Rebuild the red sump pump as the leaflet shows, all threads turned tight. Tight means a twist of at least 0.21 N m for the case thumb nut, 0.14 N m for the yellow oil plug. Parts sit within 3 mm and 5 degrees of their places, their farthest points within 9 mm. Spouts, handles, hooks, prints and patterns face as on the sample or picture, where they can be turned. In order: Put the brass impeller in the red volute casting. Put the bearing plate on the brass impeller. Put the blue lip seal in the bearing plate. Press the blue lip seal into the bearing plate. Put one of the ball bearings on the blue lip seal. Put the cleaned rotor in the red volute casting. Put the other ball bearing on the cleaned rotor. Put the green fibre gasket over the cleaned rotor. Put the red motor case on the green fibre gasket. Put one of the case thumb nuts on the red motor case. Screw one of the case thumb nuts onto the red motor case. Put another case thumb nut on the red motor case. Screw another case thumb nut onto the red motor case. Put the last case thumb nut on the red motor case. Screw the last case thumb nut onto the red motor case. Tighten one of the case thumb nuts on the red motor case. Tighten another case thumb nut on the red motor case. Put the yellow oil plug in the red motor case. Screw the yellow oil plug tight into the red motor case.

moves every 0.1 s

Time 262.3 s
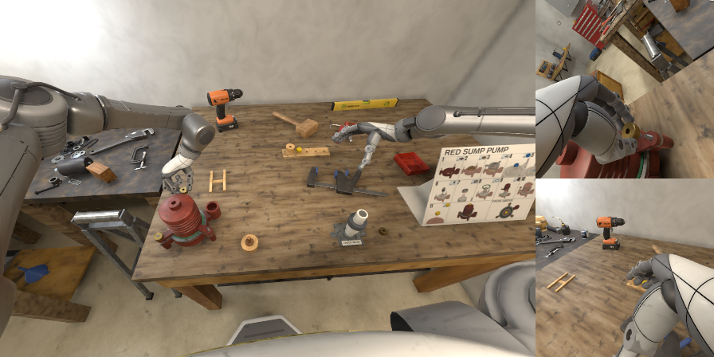C549 R568606369441579483471499596104t508482628i525621630m506621630r488622626e645530283 L428637357506597478596501528020t516467634i526430635m507432635r489453560e403543319

L499499498t498486496
L499500498t498486496
L498507498t498486496
L497514497t498486496
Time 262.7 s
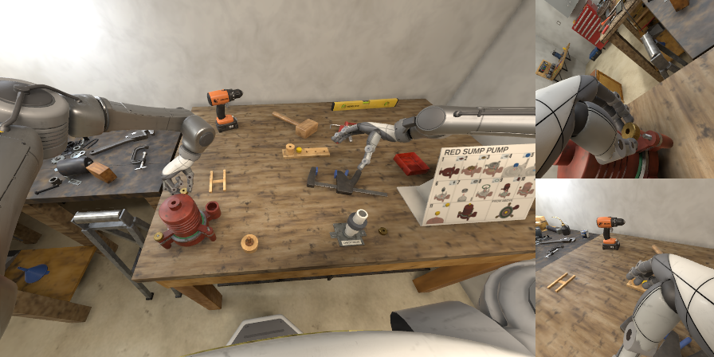C549 R568606369441579483471499596104t508482628i525621630m506621630r488622626e645530283 L428639357506597478596501528020t516467634i526430635m507432635r489453560e403544319

L498517498t498486496
L499517498t498486496
L499514498t498486496
L499508499t498486496
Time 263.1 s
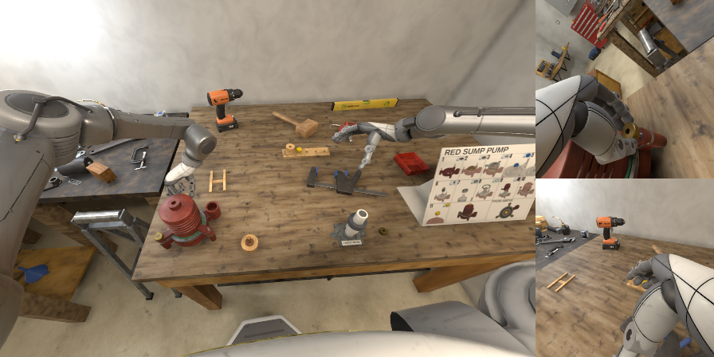C549 R568606369441579483471499596104t508482628i525621630m506621630r488622626e645530283 L428646356506597478596501528020t516467634i526430635m507432635r489453560e404549319

L499504499t498486496
Lt498486496
Lt498486496
Lt498486496
Lt498486496
L500502498t498486496
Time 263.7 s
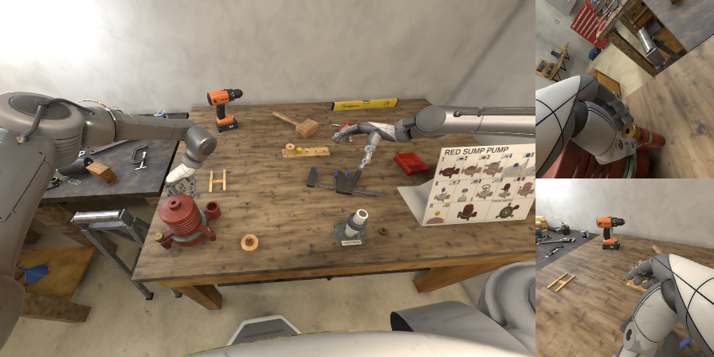C549 R568606369441579483471499596104t508482628i525621630m506621630r488622626e645530283 L428647356506597478596500528020t516467634i526430635m507432635r489453560e405550319

L500505498t498486496
L499504499t498486496
Lt497486496
Lt498484495i499507498m499508497
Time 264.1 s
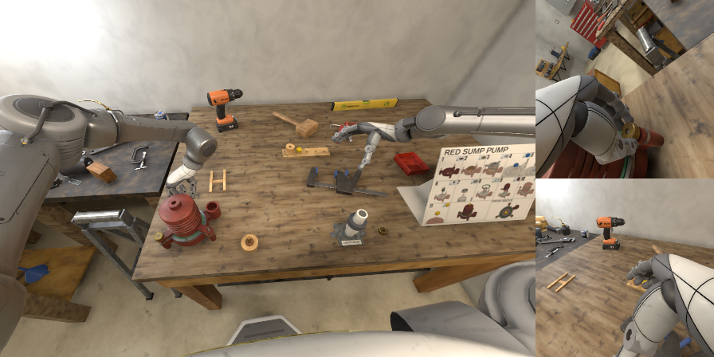C549 R568606369441579483471499596104t508482628i525621630m506621630r488622626e645530283 L428648356506597478596501528020t516467634i526430635m507431635r489453560e405551320

Lt498482494i499508498m499509496
L499500499500503499500t497487496i499506498m499506497
L498501500498518496500t497486496i499506499m500507497
L497502500497535493500t497486496
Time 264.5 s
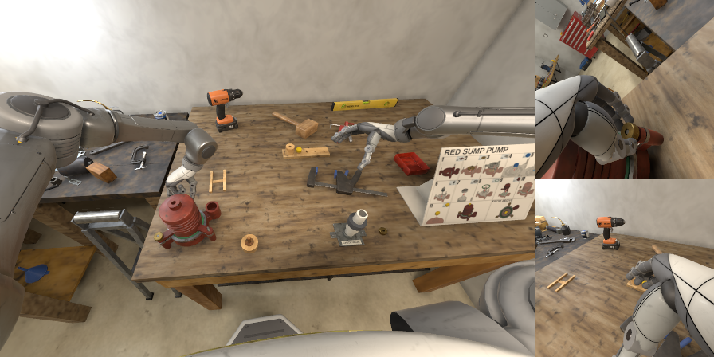C549 R567606369441579483471499596104t508482628i525621630m506621630r488622626e644530283 L427649357505597475600497509020t516467634i525430635m507432634r489453560e404549319

L498501500499542491500t498484495
L498501500501544489500t497484496e479481489
L497501500502544487500t497485495m500506498
L498500499502540488500t497485495
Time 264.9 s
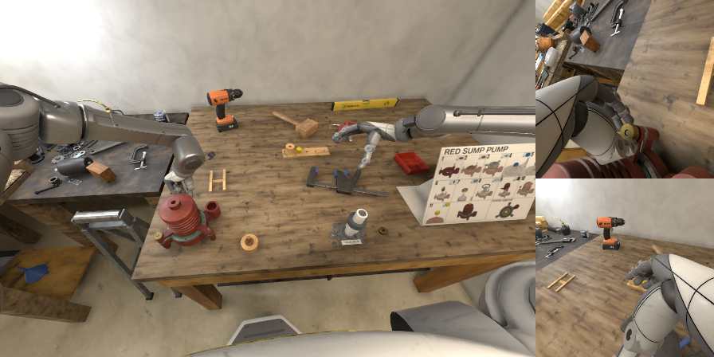C549 R567605369441579483471499596104t508482628i525621630m506621630r488622626e644530284 L427648357504596473583482447021t515469634i525431635m507433634r489453560e395541315

L498500499502525492500t497484495i499504499m500504499
L499500499501509497500t497484495
Lt497484496
Lt497484495
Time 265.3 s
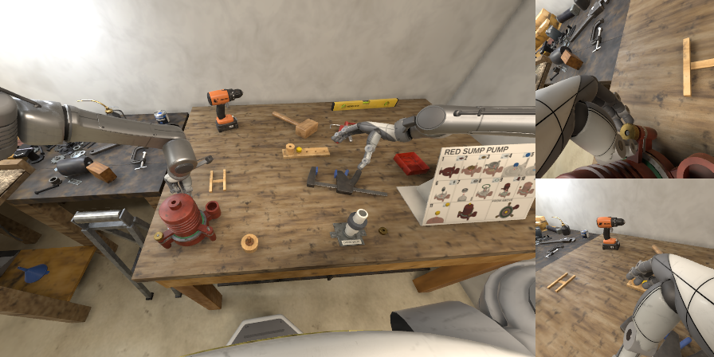C549 R568605369441579483471499596104t508482628i525621630m506621630r488622626e645530284 L427648357503596473573479435021t515469634i525431635m507433634r489453560e390539312

Lt498488497i500503499m500503499
Lt499496499i500501500m500501500
Lt500501500i500499500m500499500
hold
Li500499500m500499500
Lt500501500i500499500m500499500
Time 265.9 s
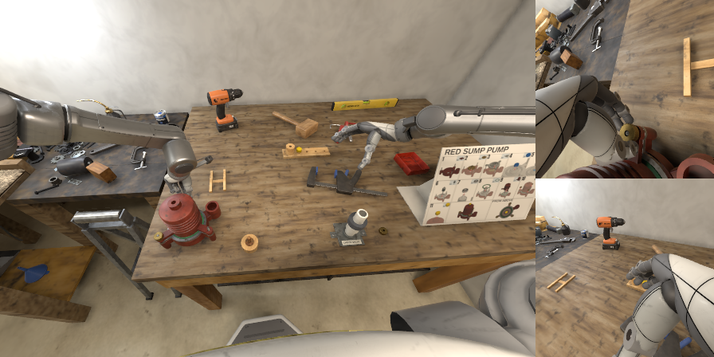C549 R568605369441579483471499596104t508482628i525621630m506621630r488622626e645530283 L427649357504596473573479435025t515471634i525429635m507431634r489453560e390539312

Lt500502500i500497500m500497500
Lt500503500m500497500
hold
Lm500498500r500502505
L499500499500497500500t500499500i500499500m500498501r500503507
L499500499499484504500r500503507
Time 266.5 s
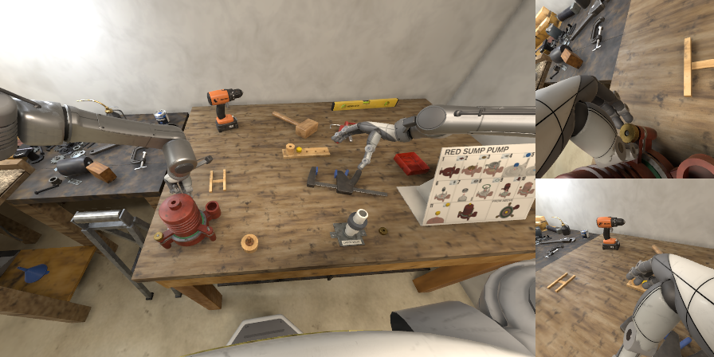C549 R568605369441579483471499596104t508482628i525621630m506621630r488622626e645530283 L427649357504596473574479437030t515474634i525427635m507427634r489455564e391539312

L499500499498471508500r500501506
L500499499498464510500m500499500
L500499499498465510500r500500503
L500500498499479507500
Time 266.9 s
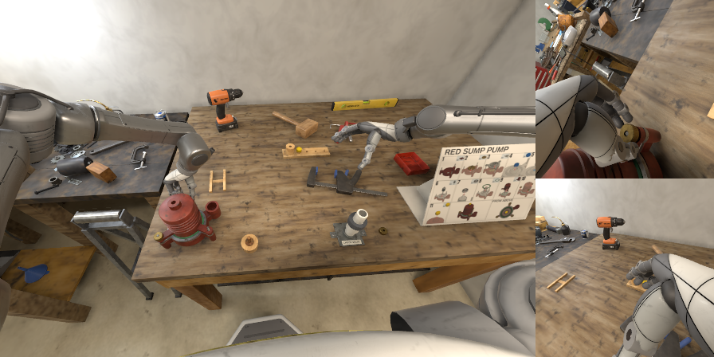C549 R568605369441579483471499596104t508482628i525621630m506621630r488622626e645530283 L427649357505596473596488474030t515473634i525426635m507426635r489456570e400545317

L499500498500493503500
hold
hold
L500500506
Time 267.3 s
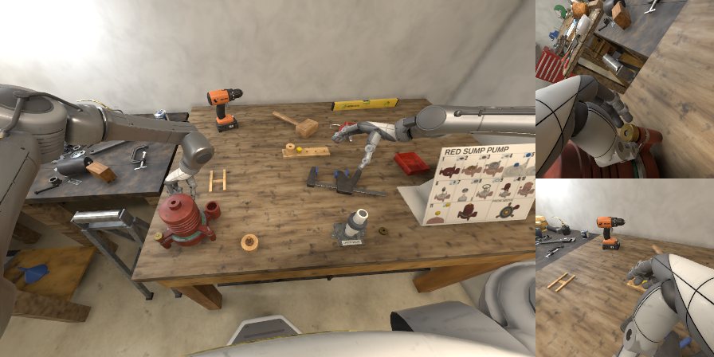C549 R568605369441579483471499596104t508482628i525621630m506621630r488622626e645530283 L427649357504596473599492486031t515473634i525426635m507426635r489456571e401546318

L500500514
L493499511
L487498504
L491498496
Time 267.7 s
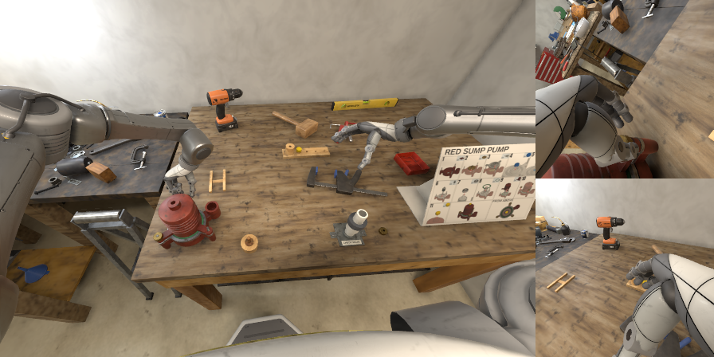C549 R567606369441579483471499596104t508482628i525621630m506621630r488622626e644530283 L425649361504596473599492486031t515473635i525426635m507426635r489456571e401546318

L498498489
L499499486
L497499486t501495499
L495499488
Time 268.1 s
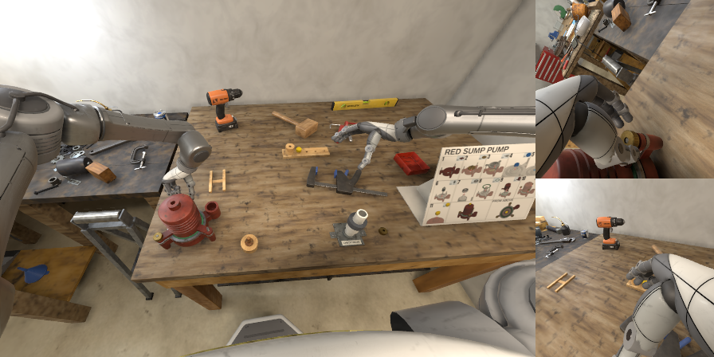C549 R567605369441579483471499596104t508482628i525621630m506621630r488622626e644530283 L425648357504596473599492486036t514478635i525426635m507426635r489456571e399545317

L495499489t501492498e498498499
Re498500505 L505500489t502491498e505498502
L515500491t502490498
L514500499t501495499
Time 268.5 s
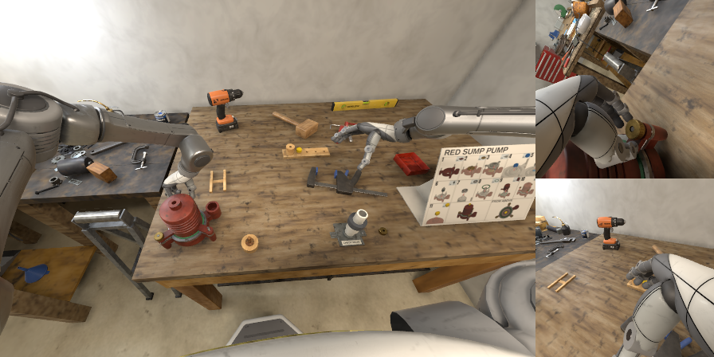C549 R568606369441579483471499596104t508482628i525621630m506621630r488622626e645529284 L428649354504596473599492486028t515470633i525426635m507426635r489456571e401544318

L507499506t500501500
L503499509t499504501
L502499510i500505499
L502499510i500505500m500501500
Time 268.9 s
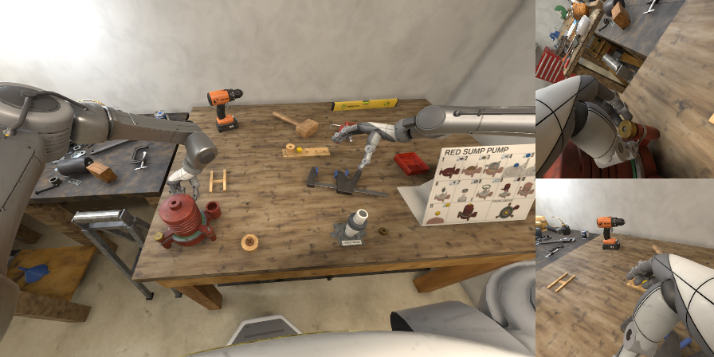C549 R568606369441579483471499596104t508482628i525621630m506621630r488622626e645529283 L429649357504596473599492486031t515471633i526424635m507424635r489456571e404546319

L500499510
L489500508i500500501m500505499
L479500504i500499500m500505499
L484499497
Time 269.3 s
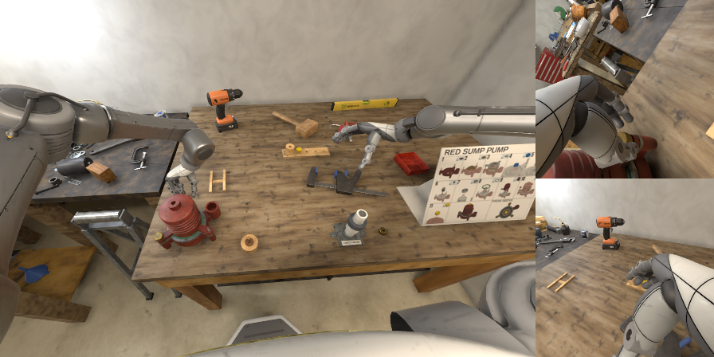C549 R568606369441579483471499596104t508482628i525621630m506621630r488622626e644529283 L427649361504596473599492486030t515473634i526427636m507426635r489456571e402546318

L495499490m500499500
L499499487m500499500
L498500486t501495500
L495500487
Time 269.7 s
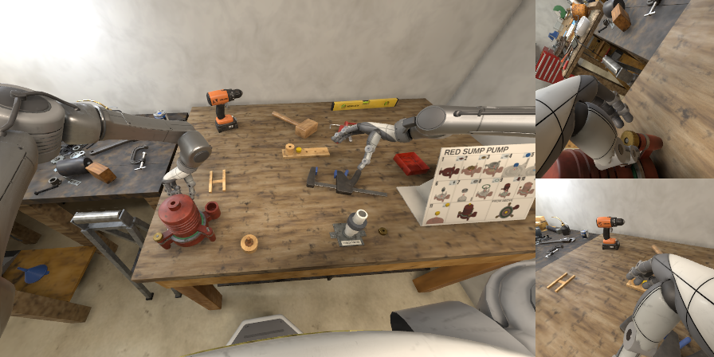C549 R567606369441579483471499596104t508482628i525621630m506621630r488622626e644529283 L425649358504596473599492486035t514478634i526426636m507426635r489456571e400545317

L495500488t501492499
L505500490t502491499
L516500492t502490499
L515499499t501494499
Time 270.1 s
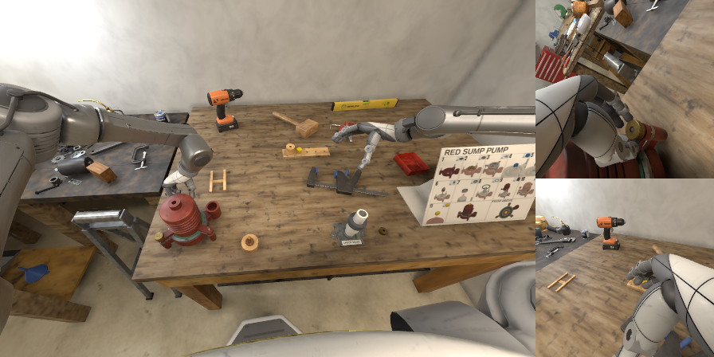C549 R568606369441579483471499596104t508482628i525621630m506621630r488622626e645529284 L428649354504596473599492486028t515470634i526426636m507426635r489456571e401545318

L507499506t500501500
L503499509t499504500
L502500509i500505499
L502500510i500505499
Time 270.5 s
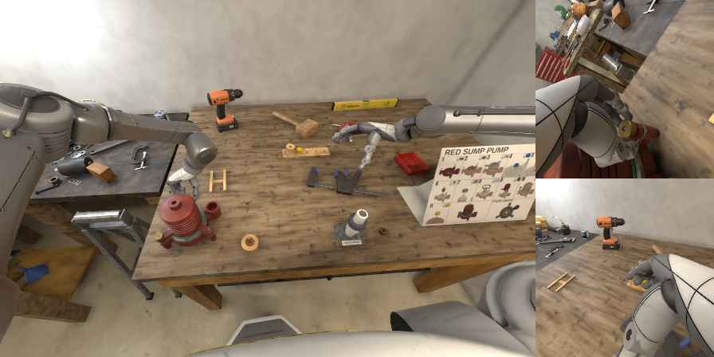C549 R568606369441579483471499596104t508482628i525621630m506621630r488622626e645529284 L429649357504596473599492486032t515472634i526424636m506423636r489456571e403546319

L501499510i500504499
L497500507i500501500m501505499
L492501501i500499500m501506499
L491500491m500505499
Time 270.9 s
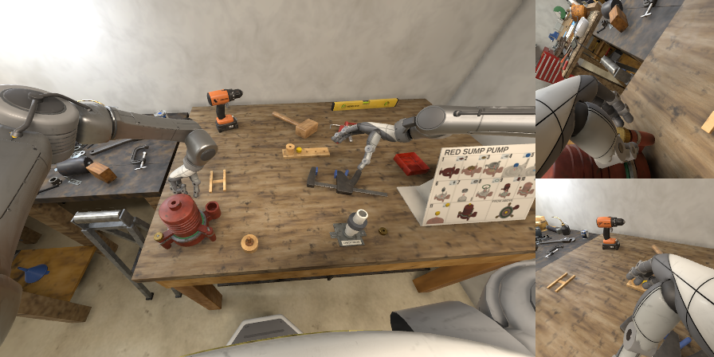C549 R568606369441579483471499596104t508482628i525621630m506621630r488622626e644529283 L428649360504596473599492486030t515473634i526427635m507426635r489456571e404547319

L494499485m500501500
L497499488m500499500
hold
hold
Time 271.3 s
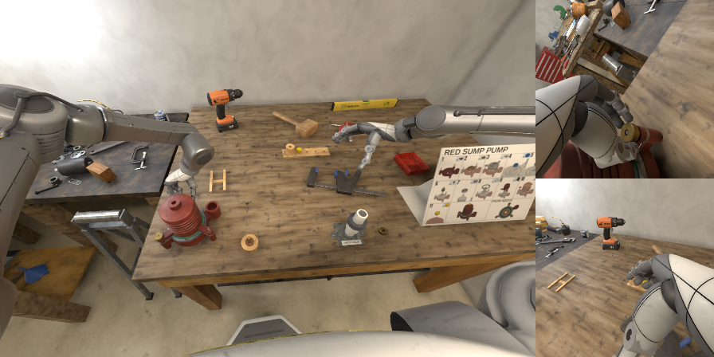C549 R568606369441579483471499596104t508482628i525621630m506621630r488622626e645529284 L427649357504596473599492485030t515473634i526426635m507427635r489456571e401546318

Lm500499500
L499500500
L500500507
L500499513
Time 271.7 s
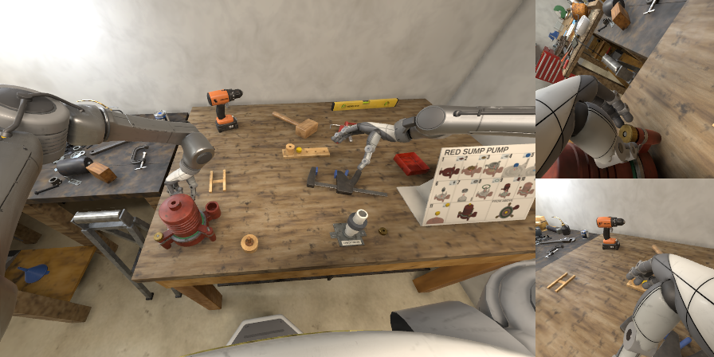C549 R568606369441579483471499596104t508482628i525621630m506621630r488622626e645529283 L427649358504596473599492486031t515473634i526426635m507426635r489456571e402546318

L493498510
L487498504
L491498496
L497499490
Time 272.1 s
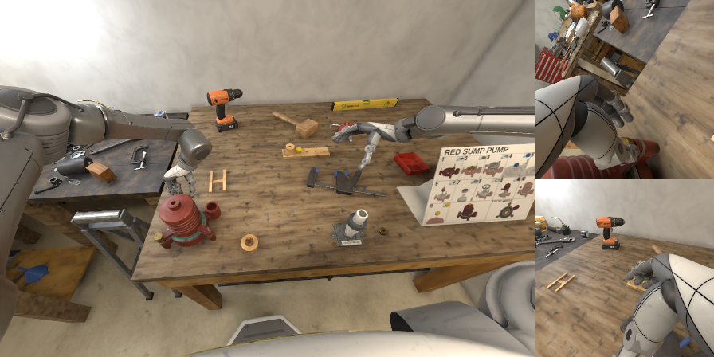C549 R567606369441579483471499596104t508482628i525621630m506621630r488622626e644529283 L424649361504596473599492486034t514476634i526426635m507426635r489456571e401546318

L499499487t501496500
L497499486t501495500
L495499487t501493499
L495500488t502491499
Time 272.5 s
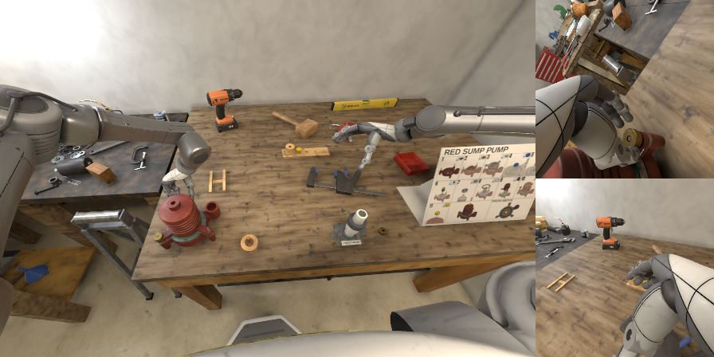C549 R567606369441579483471499596104t508482628i525621630m506621630r488622626e644529283 L424649356504596473599492486036t514478635i526426635m507426635r489456571e399545317

L505500490t502490499
L516500492t502490499
L514499499
R500499499 L507499505t500501500
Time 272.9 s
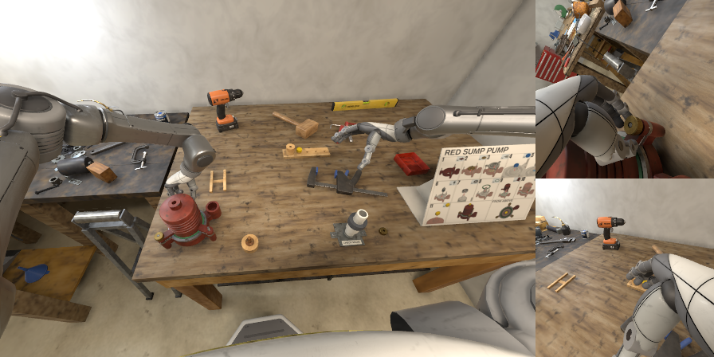C549 R568606369441579483471499596104t508482628i525621630m506621630r488622626e645529284 L429649354504596473599492486028t515468634i526423636m507426635r489456571e401545318

L503500509t499504500
L502500510
L502499510i499505499
L500499510
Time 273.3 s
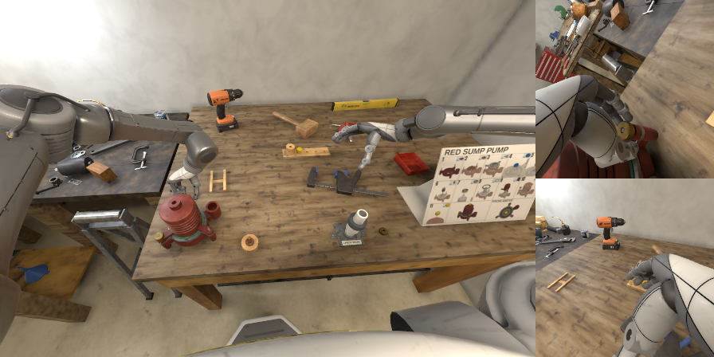C549 R568606369441579483471499596104t508482628i525621630m506621630r488622626e645529284 L430649358504596473599492486032t515472634i526426635m507422636r489456571e404547319

L489499508i500501500m500505499
L479500504i500499500m499506499
L484500497i500499501m500502500
L495499491m500499500
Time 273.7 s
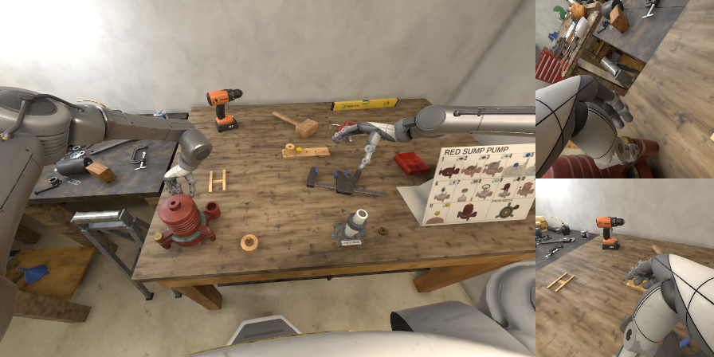C549 R567606369441579483471499596104t508482628i525621630m506621630r488622626e644529283 L425649361504596473599492486032t514475634i525426635m507427635r489456571e401547318

L499499487
L498499486t501496500m500499500
L495499487t501494500
L495500488t501493499
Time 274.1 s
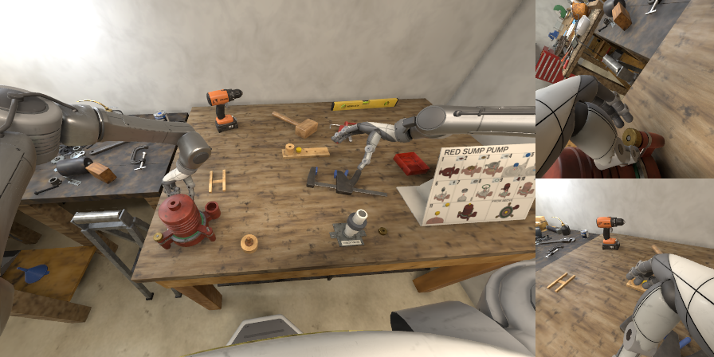C549 R567606369441579483471499596104t508482628i525621630m506621630r488622626e644529283 L424649356504596473599492486036t514478635i525426636m507426635r489456571e399545317

L505500489t502491499
L515500492t502491499
L514499499t501496499
L507499506t500501500
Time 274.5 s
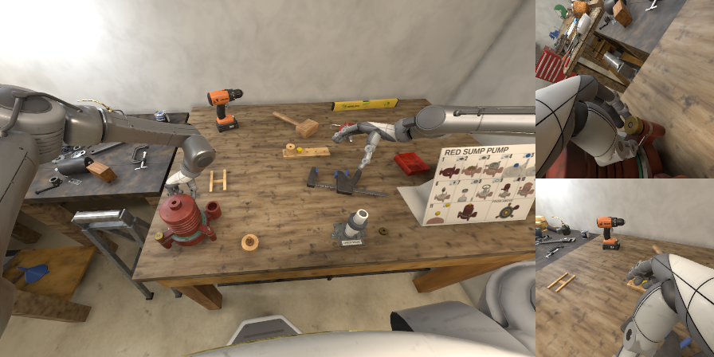C549 R568606369441579483471499596104t508482628i525621630m506621630r488622626e645529284 L429649354504596473599492486028t515470634i525425636m507426635r489456571e401546318

L503499509t499503500i500503499
L502500510
L502500510i500506499
L502499510i500504499
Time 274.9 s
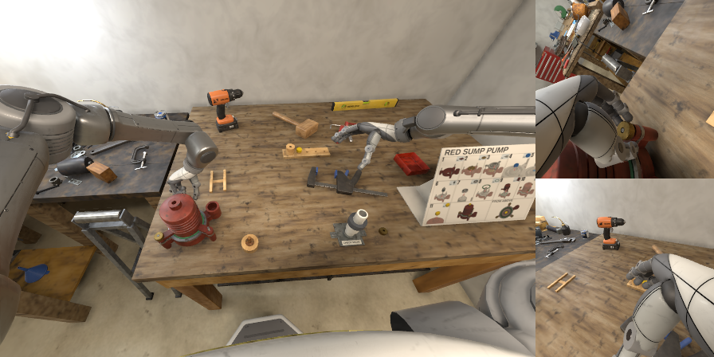C549 R568606369441579483471499596104t508482628i525621630m506621630r488622626e645529284 L430649358504596473599492486032t515472634i525426635m507422636r489456571e404547319

L497500507i500501500m500505499
L492500501i500499500
L492500492m500505499
L494499485m500501499
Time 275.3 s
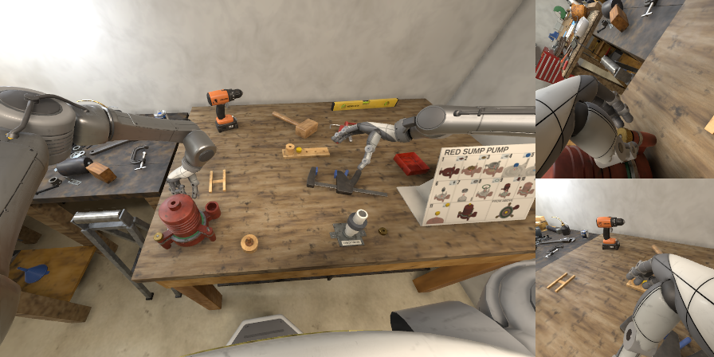C549 R568606369441579483471499596104t508482628i525621630m506621630r488622626e644529283 L427649359504596473599492486029t515472634i525427635m507427635r489456571e402547318

L497499488i500499500m500499500
Le502500502
hold
hold
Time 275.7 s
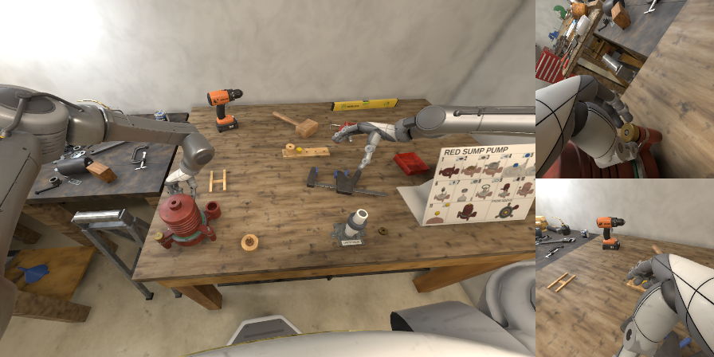C549 R568606369441579483471499596104t508482628i525621630m506621630r488622626e645529284 L427649357504596473599492485030t515472634i525426635m507426635r489456571e402546318

L500500507
L499500513
L493499510
L487498503
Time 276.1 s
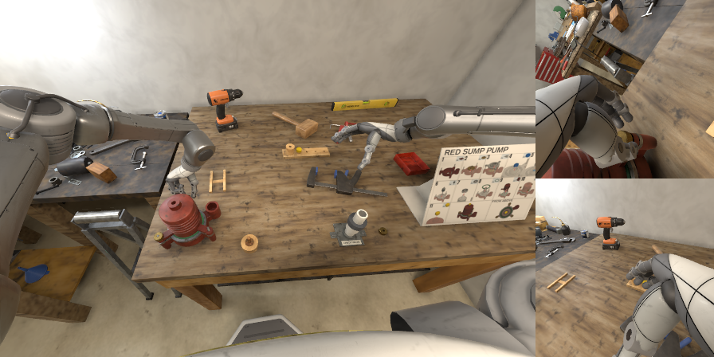C549 R568606369441579483471499596104t508482628i525621630m506621630r488622626e644529283 L427650360504596473599492486030t515472634i525426635m507426635r489456571e403547319

L491498496
L497498490
L499499487
L497499487t501495500
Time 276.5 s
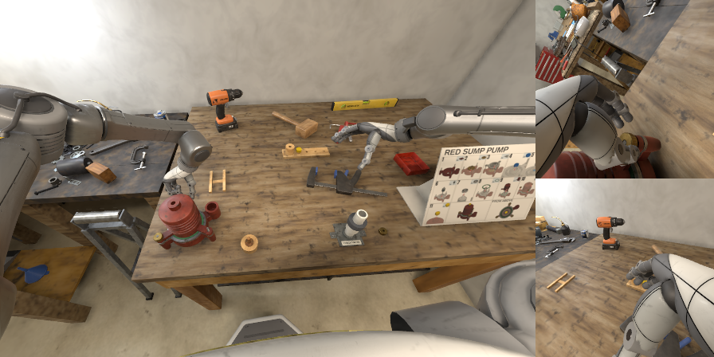C549 R567606369441579483471499596104t508482628i525621630m506621630r488622626e644529283 L425649358504596473599492486035t514477634i525426635m507426635r489456571e400546317

L495499487t501493500
L495500488t501492499
L505500490t502490499
L516500492
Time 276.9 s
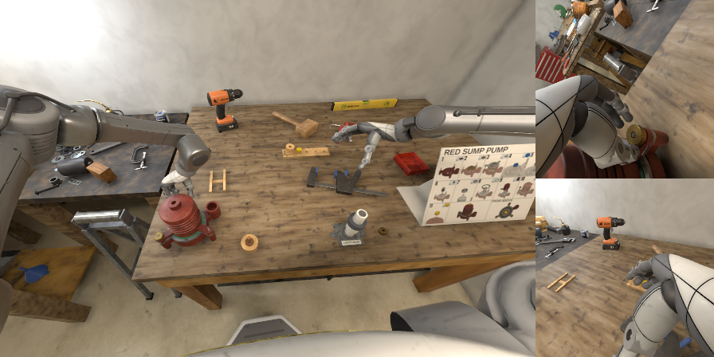C549 R567606369441579483471499596104t508482628i525621630m506621630r488622626e645529284 L425649354504596473599492486031t515474634i525426635m507426635r489456571e399545317

L514499499
L507499505t500502500
L503500509t499504500
L502500510i500506499
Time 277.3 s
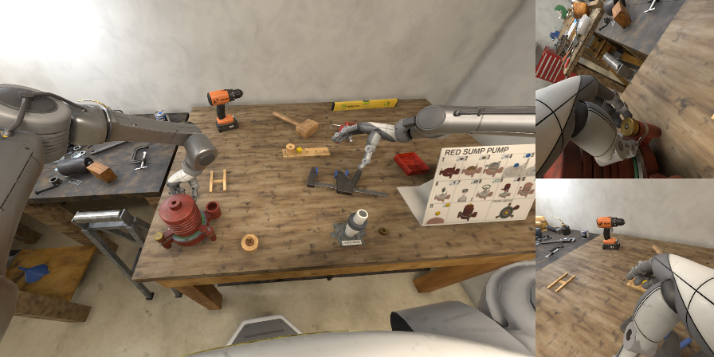C549 R568606369441579483471499596104t508482628i525621630m506621630r488622626e645529284 L429649356504596473599492486031t515471634i526422636m507425635r489456571e403546319

L502499510i500506499
L500499510
L489500508i500501500m500505499
L479500504i500499500m500506498
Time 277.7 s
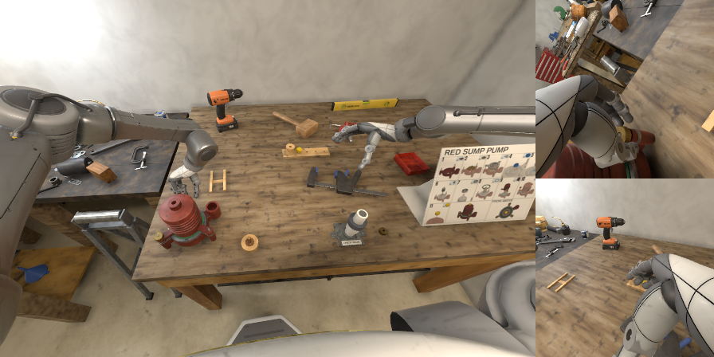C549 R568606369441579483471499596104t508482628i525621630m506621630r488622626e644529283 L428649360504596473599492486030t515473634i526428635m507425635r489456571e404547319

L484499497m500502499
L495499491m500499500
L499499487
L498499486t501495500
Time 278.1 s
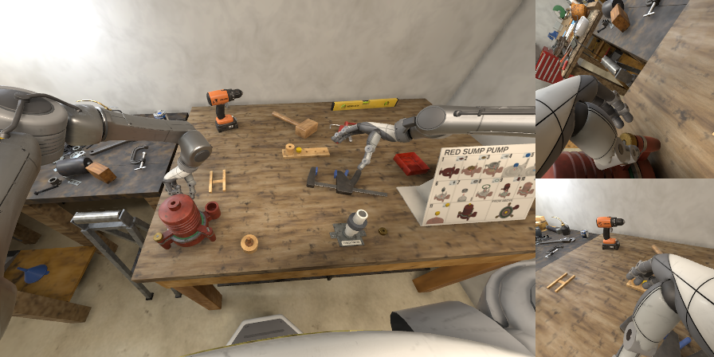C549 R567606369441579483471499596104t508482628i525621630m506621630r488622626e644529283 L425649358504596473599492486035t514477634i526427635m507426635r489456571e400546317

L495499487
L495500488t501492499
L505500490t502491499
L516500492
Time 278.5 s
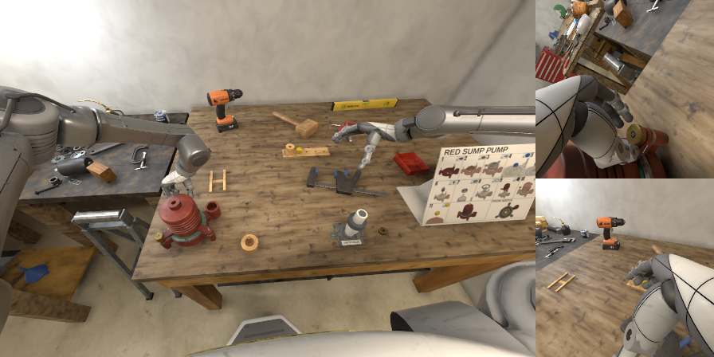C549 R567606369441579483471499596104t508482628i525621630m506621630r488622626e645529284 L425649354504596473599492486031t515473634i526427635m507426635r489456571e399545317

L515499499
L507499506t500502500
L503499509
L502500510t499503500
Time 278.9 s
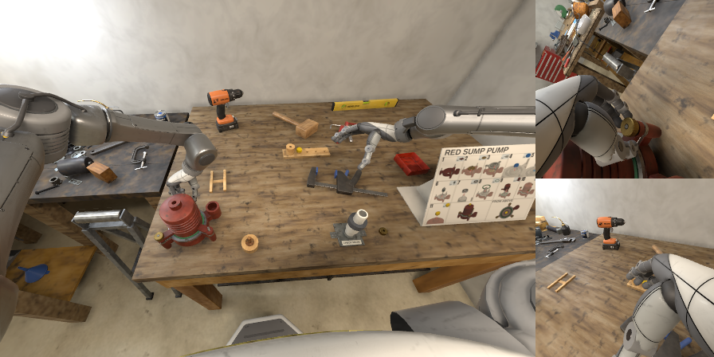C549 R568606369441579483471499596104t508482628i525621630m506621630r488622626e645529284 L429649356504596473599492486032t515471634i526422636m506425635r489456571e403546319

L502500510i500506500
L501499509m501503499
L497500507i500501500m501505499
L492501502i500499500m501506499
